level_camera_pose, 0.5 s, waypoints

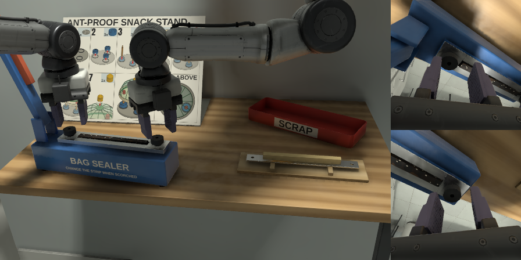R -94 369 743, 0 100 0, 89 0 46, 42. L -290 366 802, 0 100 0, 99 0 11, 42. Base. Camera 488, -2 45 89, 100 5 0
R477592436500600500589500546042 L428592450500600500599500511042 B500500500

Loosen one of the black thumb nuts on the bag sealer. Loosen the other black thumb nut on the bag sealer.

R475596435500600500588500548037 L425596450500600500600500498037
